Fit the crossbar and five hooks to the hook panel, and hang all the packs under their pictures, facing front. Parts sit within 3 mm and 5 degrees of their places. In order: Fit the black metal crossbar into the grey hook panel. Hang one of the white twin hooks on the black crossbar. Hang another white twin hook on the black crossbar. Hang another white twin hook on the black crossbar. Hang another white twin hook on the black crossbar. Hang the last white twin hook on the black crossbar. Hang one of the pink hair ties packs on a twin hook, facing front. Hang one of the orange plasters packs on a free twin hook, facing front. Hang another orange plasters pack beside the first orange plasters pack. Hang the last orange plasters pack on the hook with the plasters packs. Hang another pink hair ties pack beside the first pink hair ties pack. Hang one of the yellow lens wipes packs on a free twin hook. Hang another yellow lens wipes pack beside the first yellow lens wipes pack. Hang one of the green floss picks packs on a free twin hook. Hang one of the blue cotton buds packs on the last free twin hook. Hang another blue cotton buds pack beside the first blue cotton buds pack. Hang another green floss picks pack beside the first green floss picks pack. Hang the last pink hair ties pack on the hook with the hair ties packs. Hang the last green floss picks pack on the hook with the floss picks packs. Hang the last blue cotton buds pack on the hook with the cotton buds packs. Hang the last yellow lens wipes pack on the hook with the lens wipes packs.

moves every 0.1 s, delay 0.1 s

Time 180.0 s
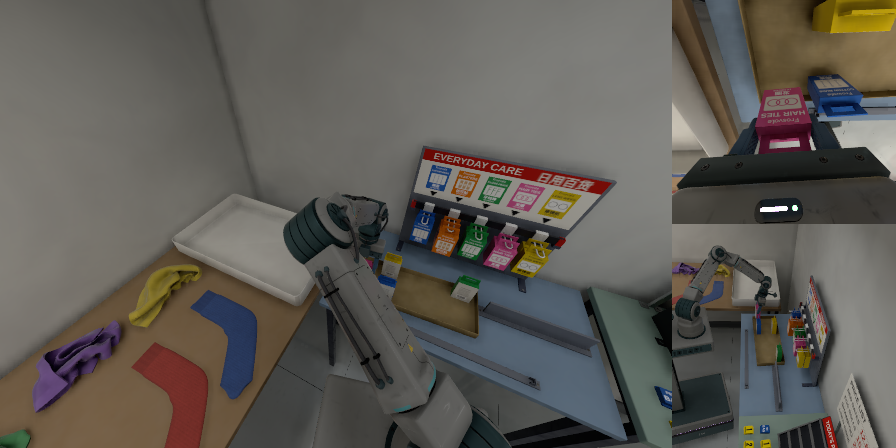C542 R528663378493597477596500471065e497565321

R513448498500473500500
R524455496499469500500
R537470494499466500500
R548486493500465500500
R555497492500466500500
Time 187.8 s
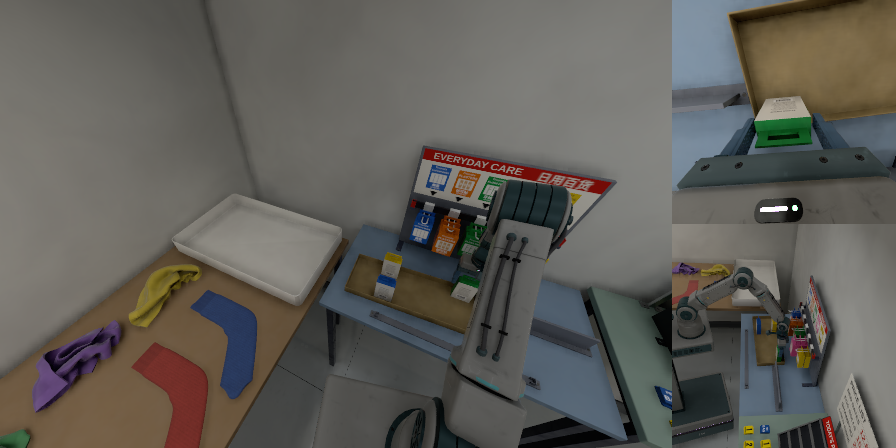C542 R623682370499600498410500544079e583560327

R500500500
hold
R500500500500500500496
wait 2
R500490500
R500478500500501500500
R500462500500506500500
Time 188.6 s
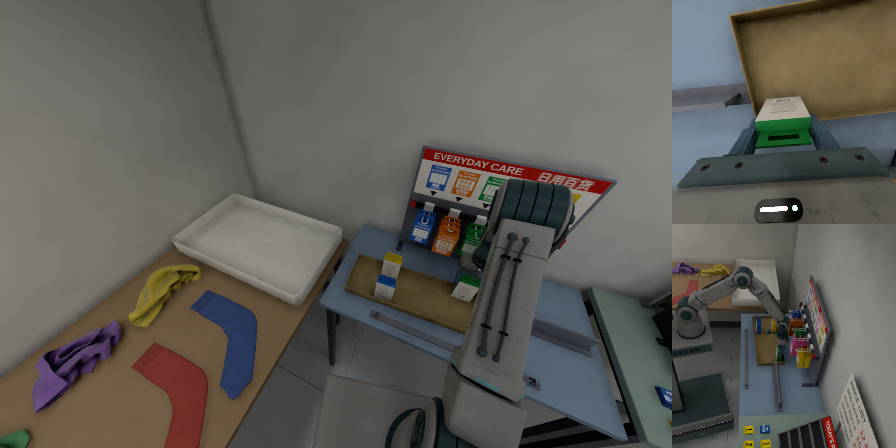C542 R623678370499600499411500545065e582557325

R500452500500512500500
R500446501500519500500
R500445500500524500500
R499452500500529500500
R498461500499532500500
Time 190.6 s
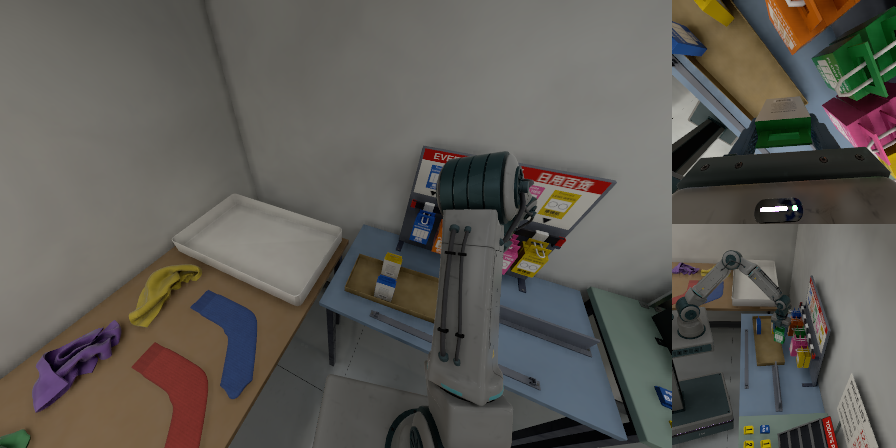C542 R618647370499600502587500550065e556546323

R497502500500534500500
R497501500500534500500
R498501500500533500500
R501502504500532500500
R503502511500530500500
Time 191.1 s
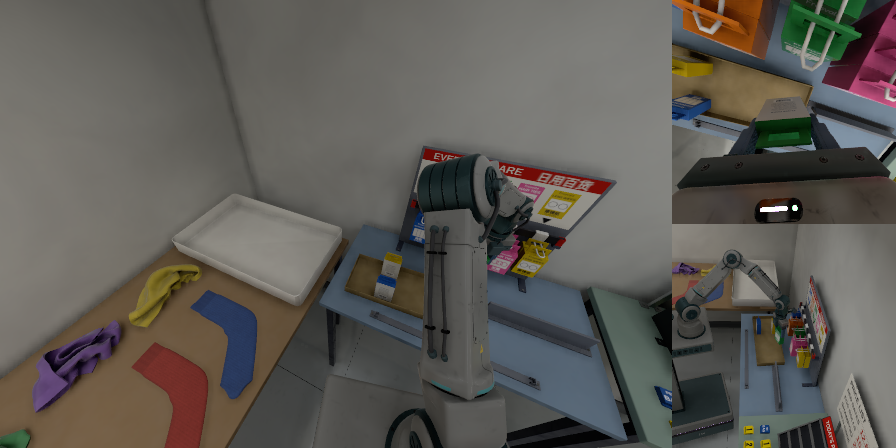C542 R616648371500600502599500485065e550550328

R508502521500524500500
R513501528500517500500
R513501527500510500500
R511501521500506500500
R505500511501503499500
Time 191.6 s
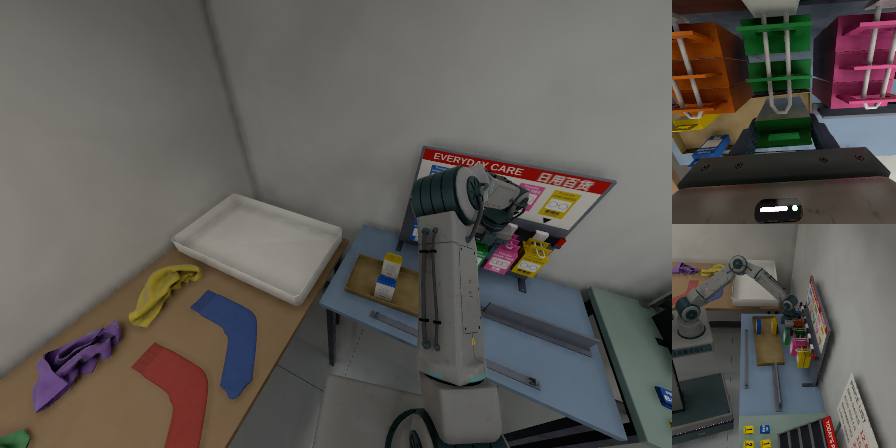C542 R621649381500600501591500458065e552559334

hold
hold
R500500500
R501500501
R502500504
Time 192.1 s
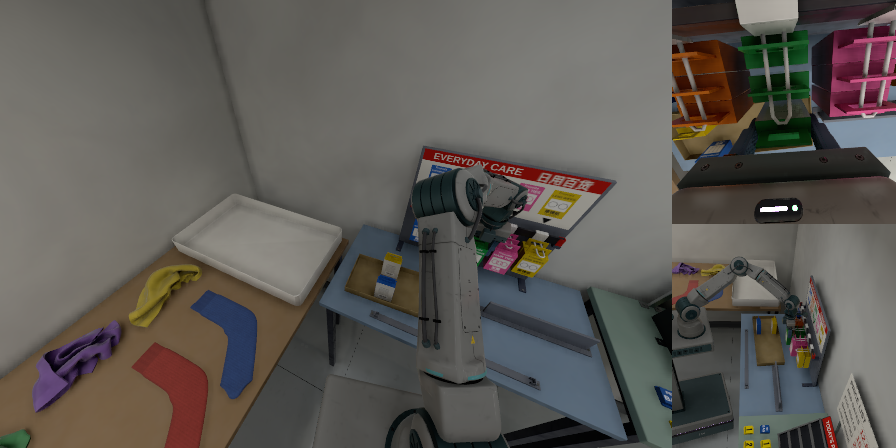C542 R622649383501600502590500456065e553561335

R504500508
R505502512
R506502512
R505503510
R504504508
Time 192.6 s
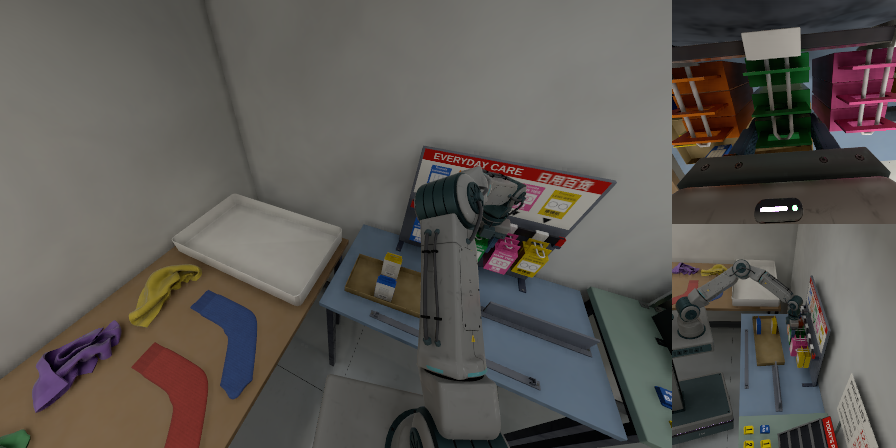C542 R625650388501600501590500456065e556564337

R502503506
hold
hold
hold
hold
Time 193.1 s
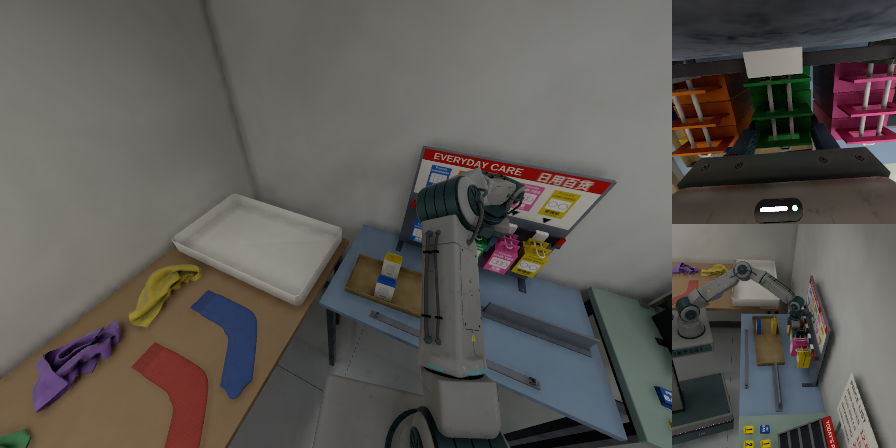C542 R625651390501600502590500456065e557566338

R500500500500500501514
hold
hold
hold
hold
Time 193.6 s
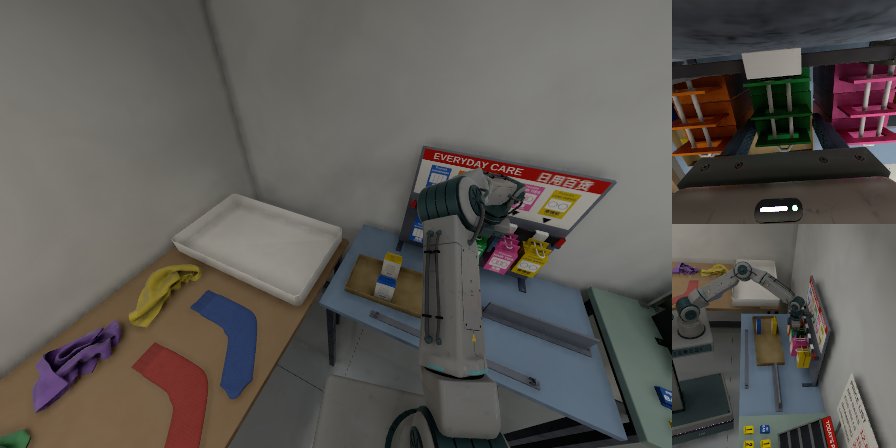C542 R625651390500600502590500456079e558566338

hold
R498491495
R496481490e490488494
R493469484
R489466479
R480474472499500500500
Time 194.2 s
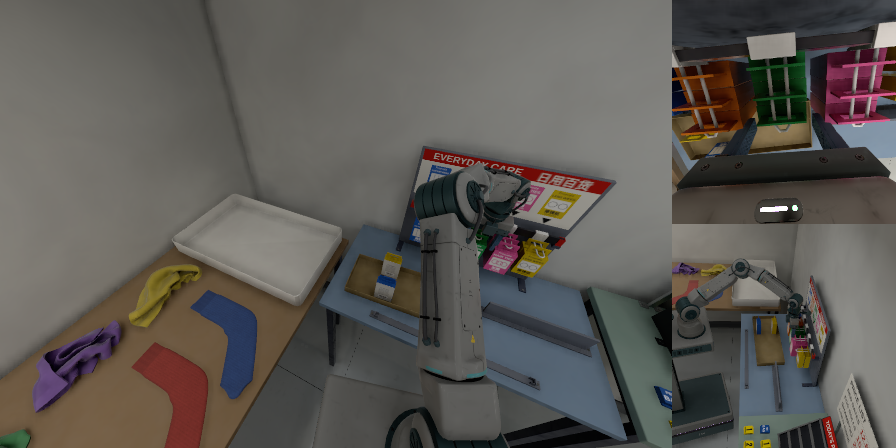C542 R624644386500600502590500456079e555561336

R470489468498500500500
R457503477496499501500
R449512489495498502500
R444516496494498503500
R444516497494499503500
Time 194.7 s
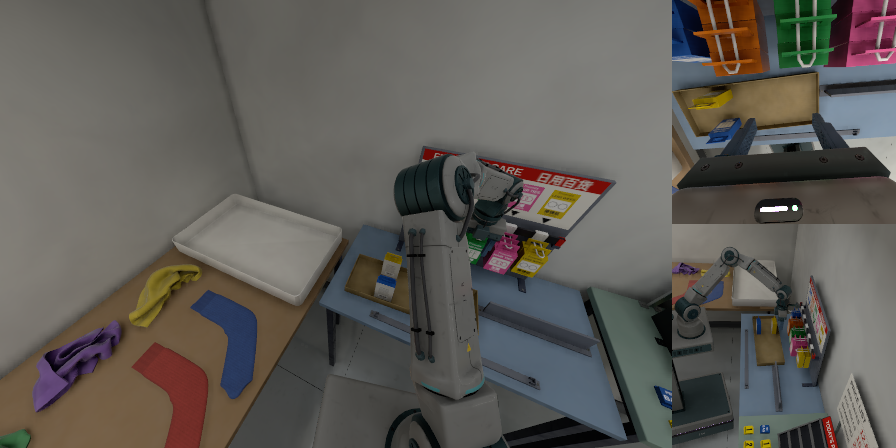C542 R603640374498600497591500458079e537550326

R444515496494499503500
R444515497494499503500
R444516497494498503500
R444516497494498502500
R444516496494498502500
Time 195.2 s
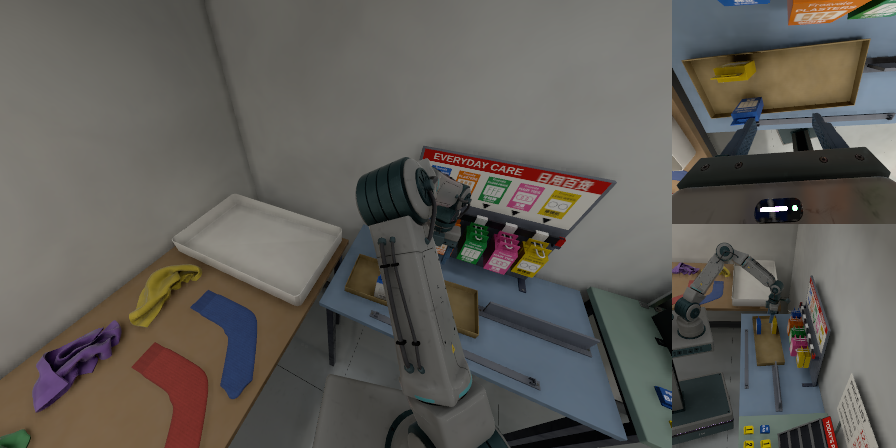C542 R576648373494599487592500460079e525550324

R446518497494499503500
R457526497495499503500e479515504
R469533498497499502500
R483531499
R494523500
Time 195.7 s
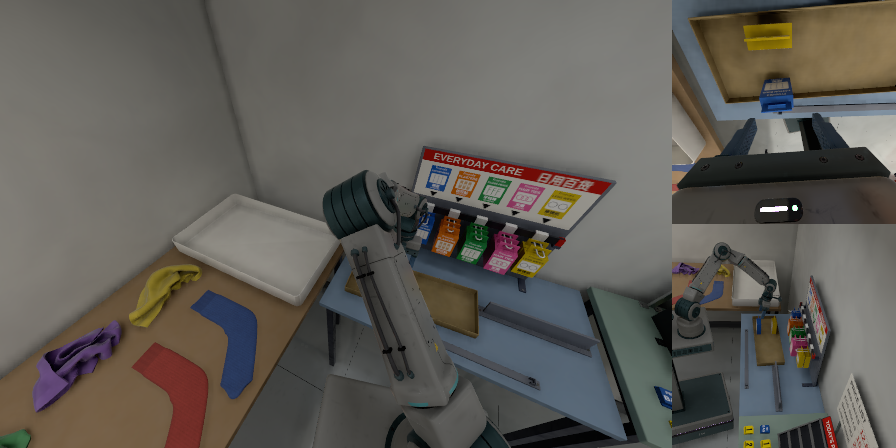C542 R552660372491597478593500462079e513556325

R500512500
hold
R500500500
hold
R500501500499500500500
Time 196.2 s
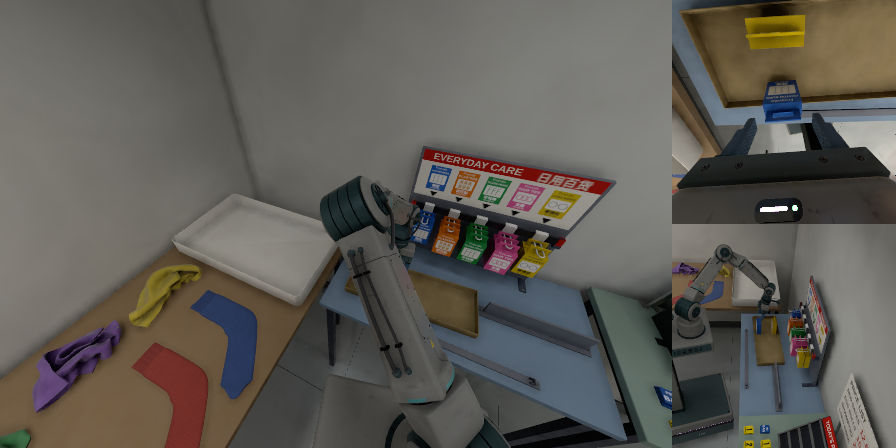C542 R550666372491597478593500462079e512560327

R499508498
R498515497
R498521496
R498523496
R498522497
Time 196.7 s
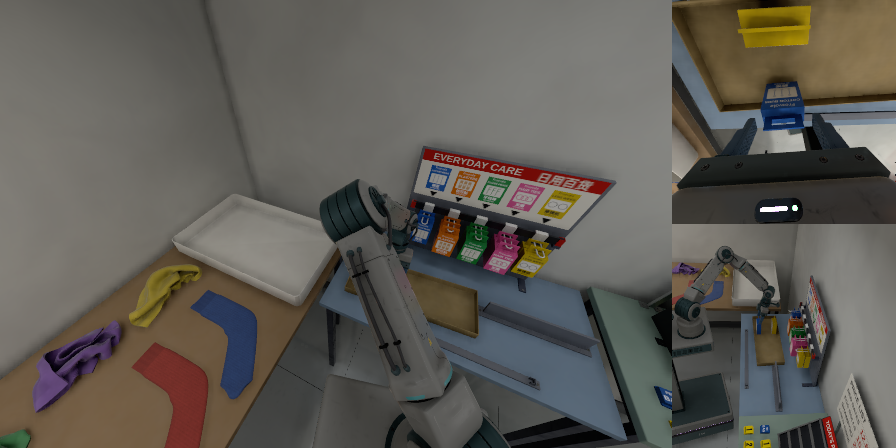C542 R550673370491597477593500462079e512562329

R498520497
R499518497
R500515498
R500508499
R500502500
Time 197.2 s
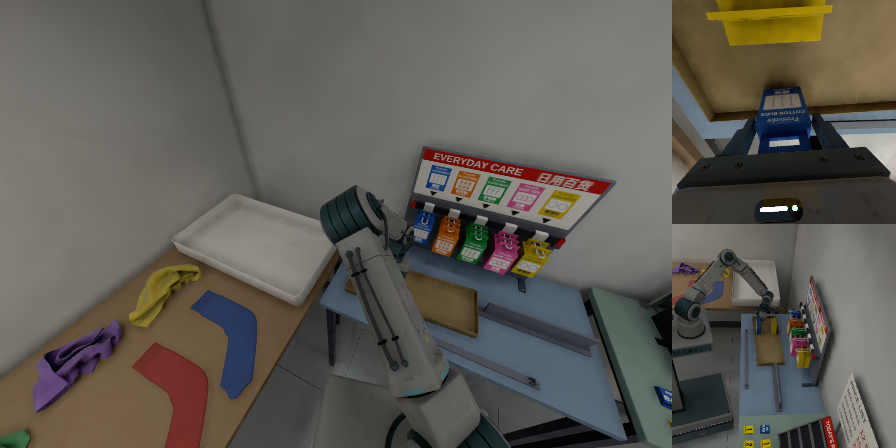C542 R549683369491597477593500462079e512568332

hold
R500500500500501500483
hold
R500500500500500500500
hold
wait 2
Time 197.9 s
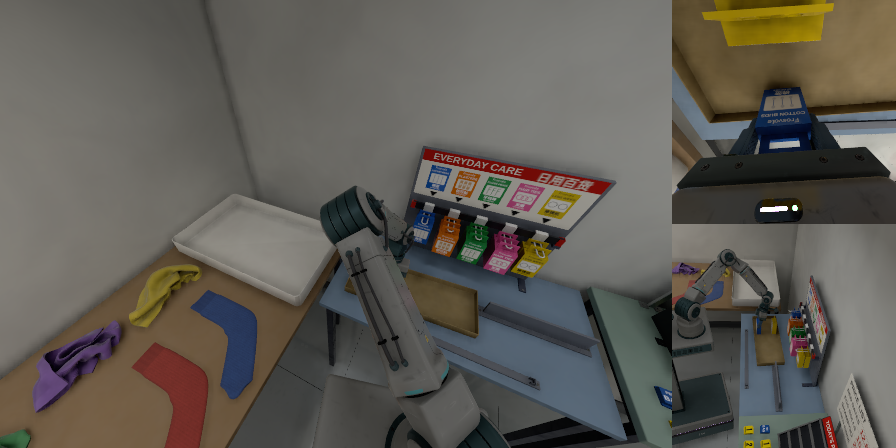C542 R549683369491597477593500462065e512568332

R500490500
R500478500500499500500
R501463500500494500500
R501453499500489500500
R501447500500483500500
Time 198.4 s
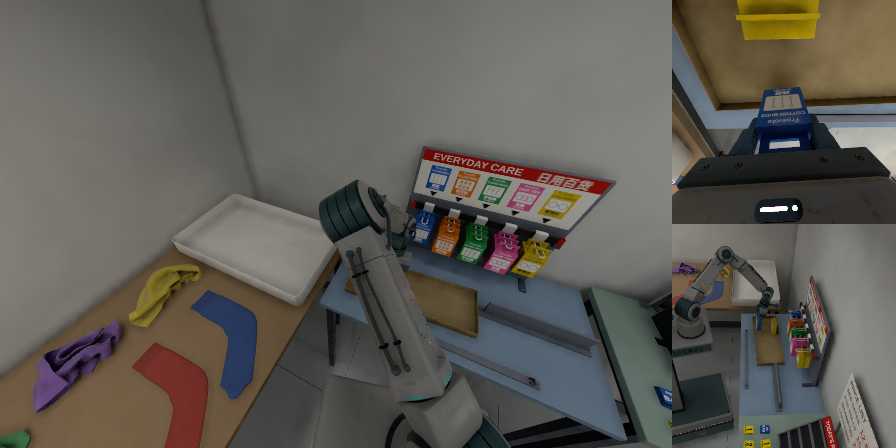C542 R549669369493597477595500470065e511559326

R502446500500478500500
R504450502500473500500
R508457504500469500500
R510470506499467500500
R513482508499466500500e505494495
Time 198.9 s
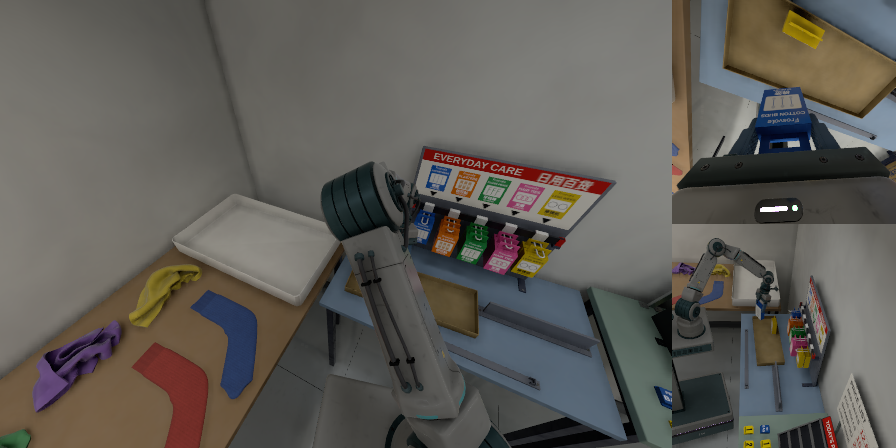C542 R552645371504597476598500519065e514547316

R514493510500466500500
R515499511500466500500
R515502511500466500500
R515503512500467500500
R515503511500467500500
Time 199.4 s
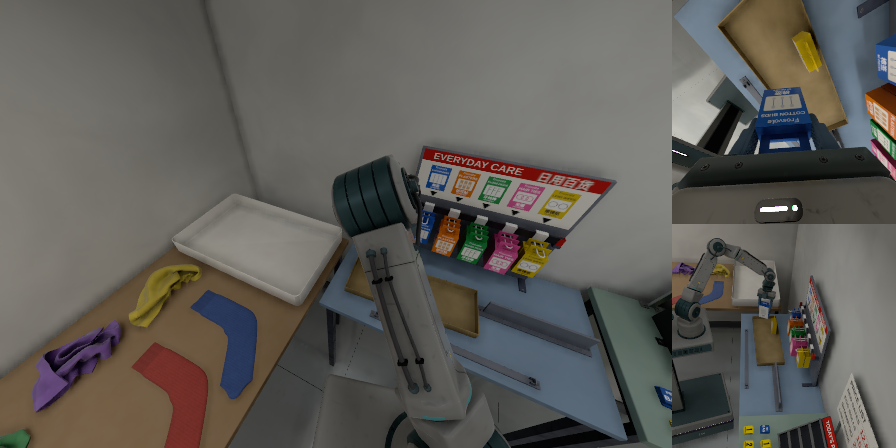C542 R559644375516597482573500568065e517545316

R515502511500466500500
R513502510500466500500
R512502511500466500500
R512502511500466501500
R512502510500467501500
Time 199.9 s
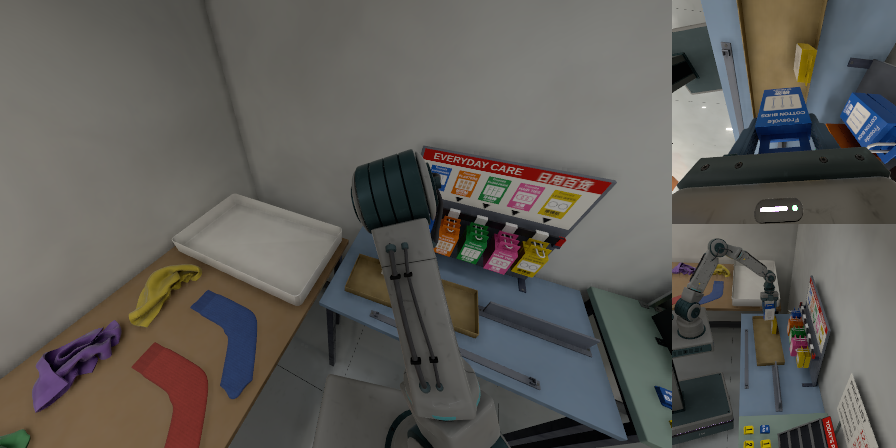C542 R567645382524597496514501599065e525542315

R512502509501467500500
R510502510501466500500
R510501510500466500500
R510502510499466500500
R510502509500466500500
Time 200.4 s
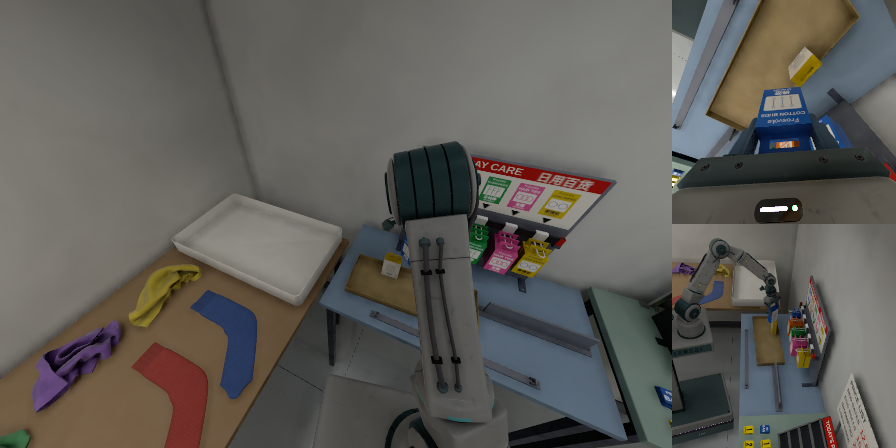C542 R572646387521597510454500589065e536538314

R510502510500467501500
R512501514500468501500
R513501520500470500500
R514502526500477500500
R515501530500484500500
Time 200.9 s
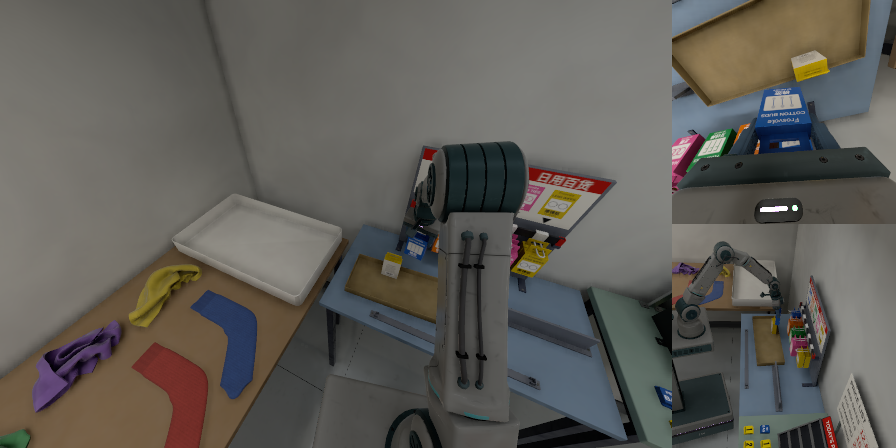C542 R578647396513597520415500553065e550539316

R513501527500490500500
R510500520500494500500
R504500510
R502500504
R500500501501500500500
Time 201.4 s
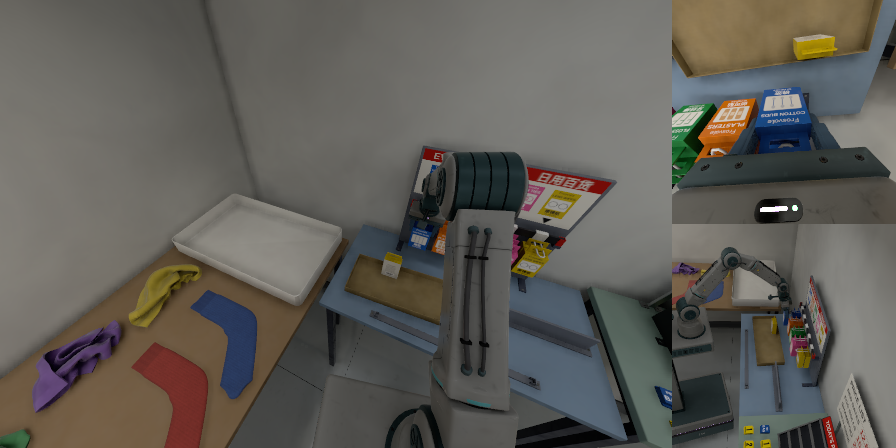C542 R583648405510597521410500544065e554544322

hold
hold
R501502502
R502505505
R504506509
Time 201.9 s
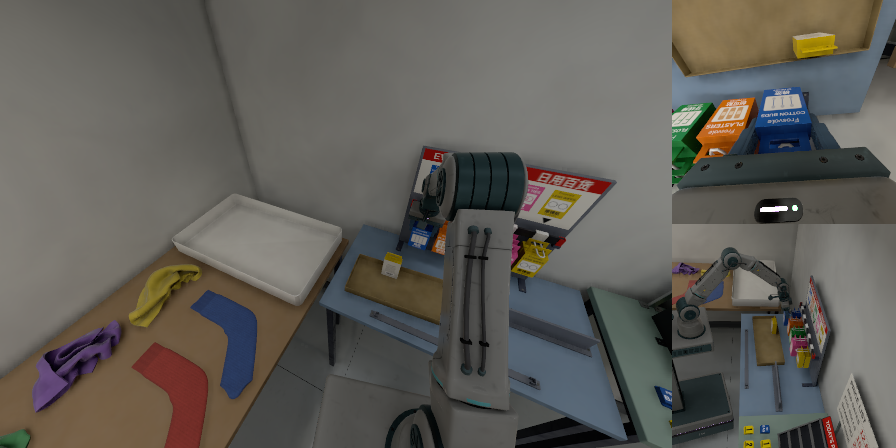C542 R583648405510597521410500544065e555544322

R505504510
R504503509
R503504507
R502503504
hold
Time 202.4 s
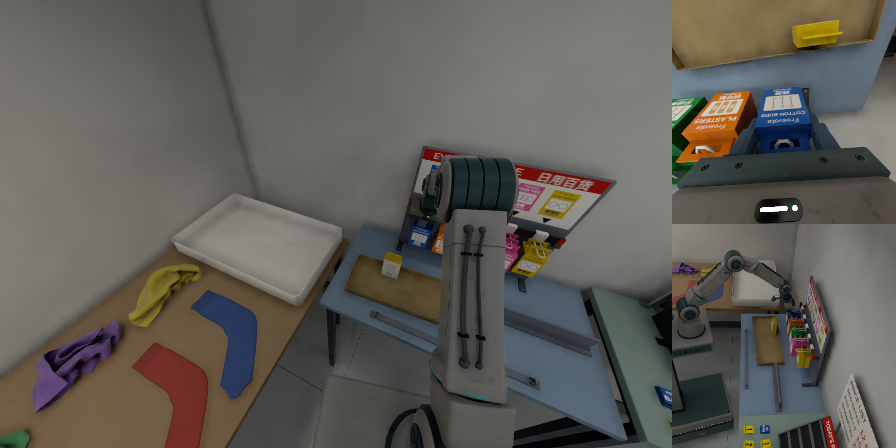C542 R585651410510597521410500544065e556549326

R501500500
R500500500
R500500500500500500514
hold
hold
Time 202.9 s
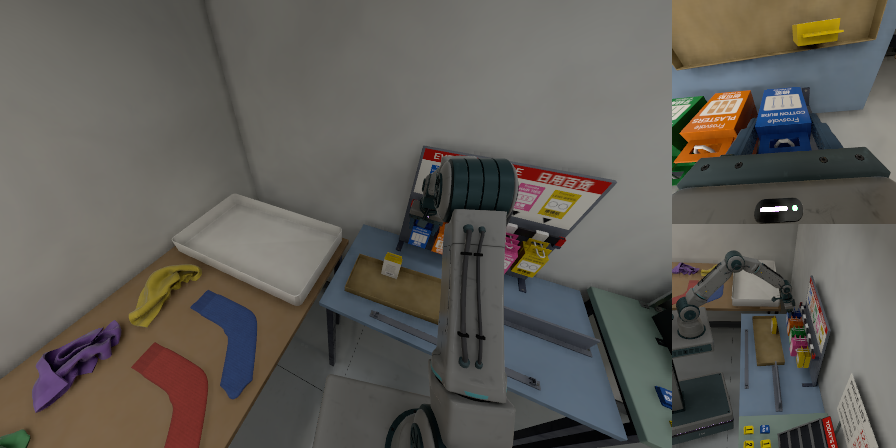C542 R585651410510597521410500544079e556549326

hold
hold
R500500500
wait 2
R498492496
R496483491
R493472486
R491468482
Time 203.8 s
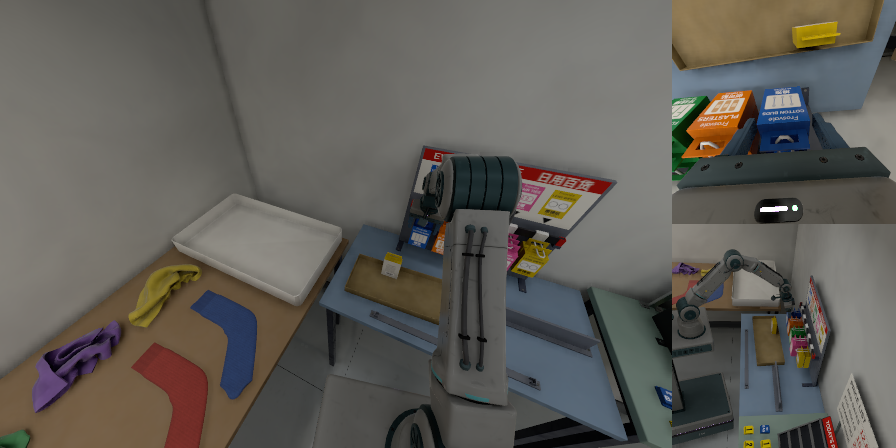C542 R584647408510597521410500544079e555546323

R485475474498500501500
R479489469496499502500
R473510479491499504500
R469528493486499506500
R468540502484499507500
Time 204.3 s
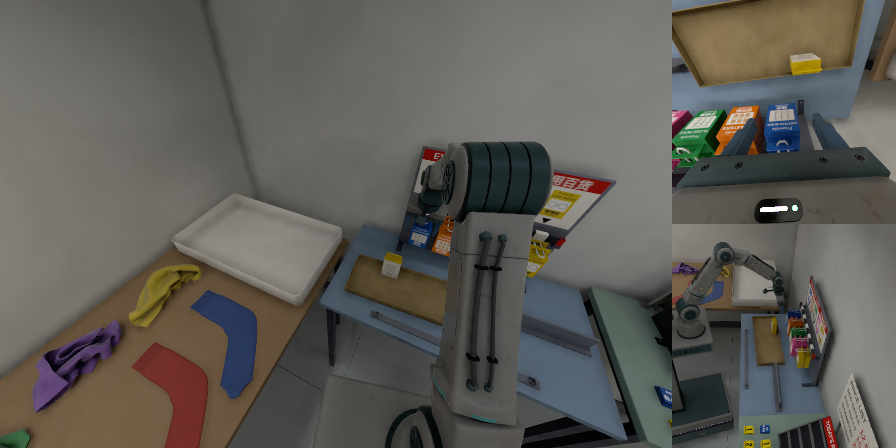C542 R574641397506599513410500543079e551540318

R470541502485499507500
R477540500489499506500
R485540500493499504500
R494532500496499502500
R498522500
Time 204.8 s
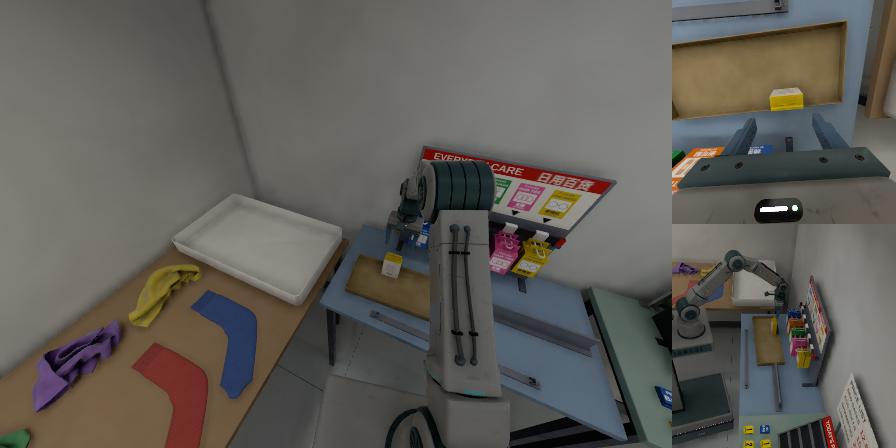C542 R562660397497600493409500541079e551552329

R500510500
R500503500
R500500500
hold
R500501500
R499508499
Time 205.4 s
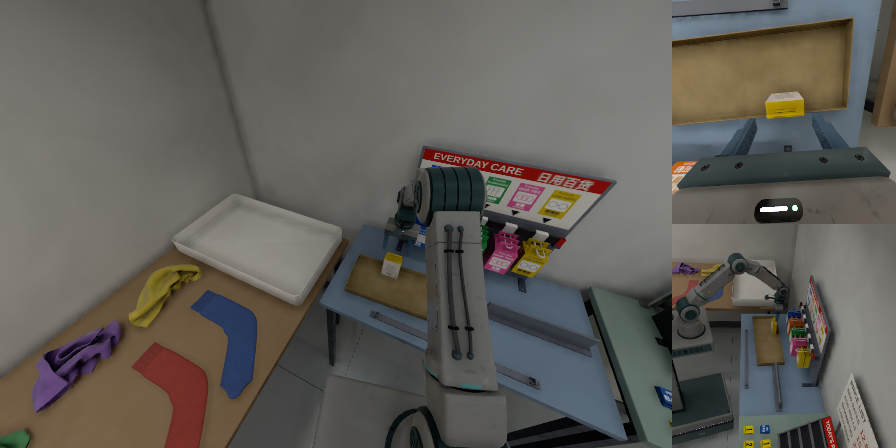C542 R561666397496600492409500541079e551556332

R499515499
R498521499
R498523499
R499522498
R500520499
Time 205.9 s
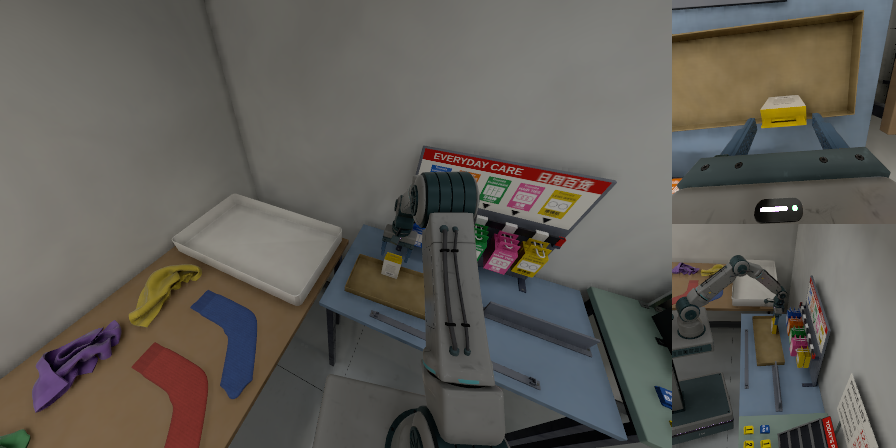C542 R561675397496600492409500541079e551560335

R500518499
R500515499
R500508499
hold
R500500500
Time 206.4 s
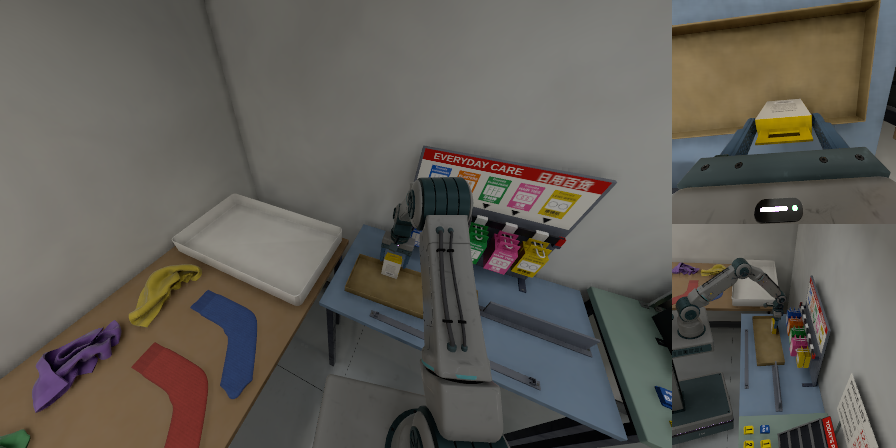C542 R561682396496600492409500541079e552564338

R500500500500500500483
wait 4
R500500500500500500496
hold
hold
R500489500
R500477500500502500500
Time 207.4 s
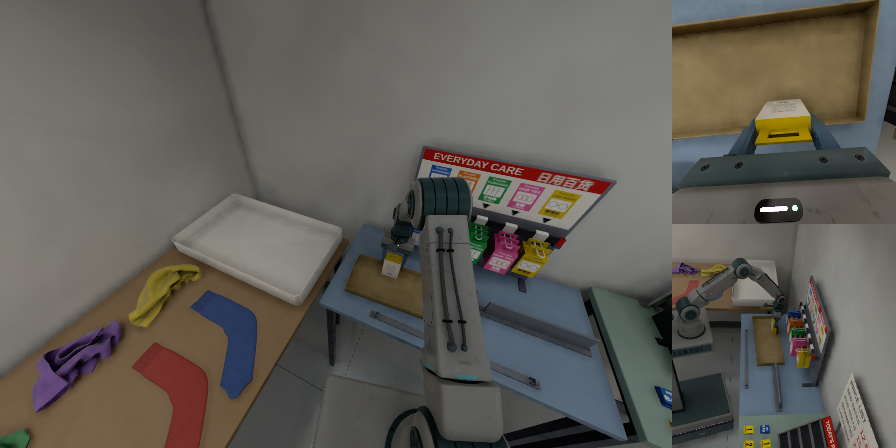C542 R561682396496600492409500541065e552564338

R500462500500507500500
R500452500500513500500
R500445500500519500500
R502444499500523500500
R510450495500528500500
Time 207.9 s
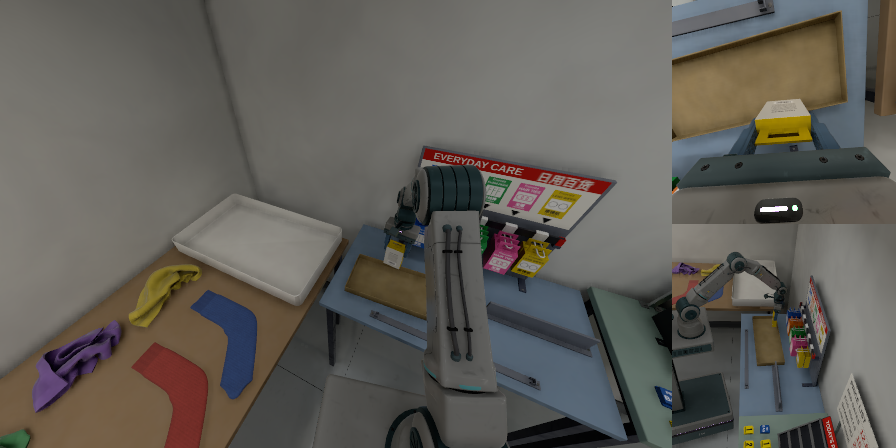C542 R561660396495600493420500560065e549550328

R521459491500532500500
R533474485500534500500
R541488480500535500500
R547498477499535500500
R549501477499534500500e510495494
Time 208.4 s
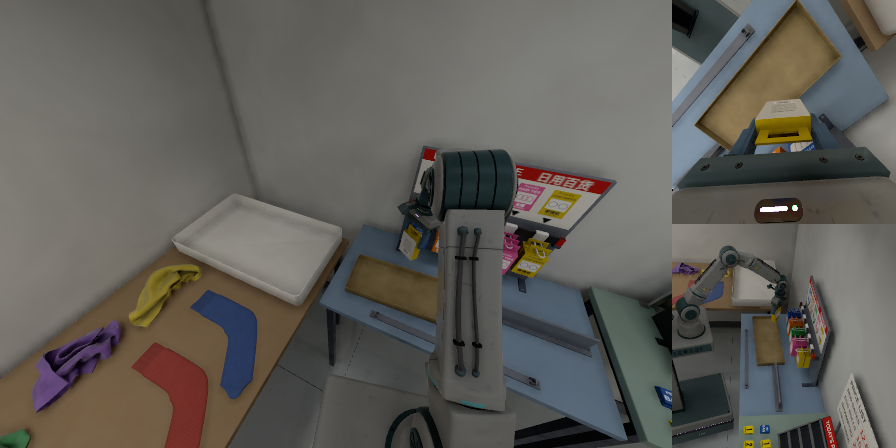C542 R573645390492600497461500592065e551543320

R550503477500534500500
R549502477500534499500
R548502477500534499500
R547502477500534499500
R545502478500534500500
